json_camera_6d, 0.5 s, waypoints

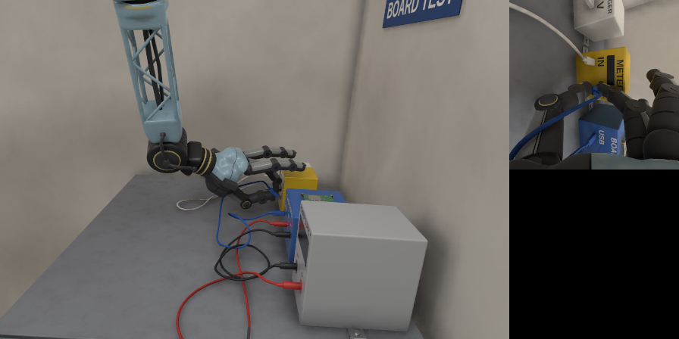R 40 51 943, 80 35 49, 54 -79 -31, 2, tips 0 -14 175, 30 95 176, 0 12 177, -30 95 176. Camera 378, 7 -95 -29
{"arm": {"position": [0.040, 0.051, 0.943], "rotation": [-0.280, -0.508, 0.814, 0.536, -0.786, -0.307], "gripper": 0.002, "thumb": [0.000, -0.014, 0.175], "index": [0.030, 0.095, 0.176], "middle": [0.000, 0.012, 0.177], "ring": [-0.030, 0.095, 0.176]}}

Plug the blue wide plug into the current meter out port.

{"arm": {"position": [0.043, 0.049, 0.942], "rotation": [-0.279, -0.508, 0.815, 0.533, -0.788, -0.308], "gripper": 0.000, "thumb": [0.000, -0.001, 0.169], "index": [0.030, 0.095, 0.176], "middle": [0.000, -0.009, 0.167], "ring": [-0.030, 0.095, 0.176]}}
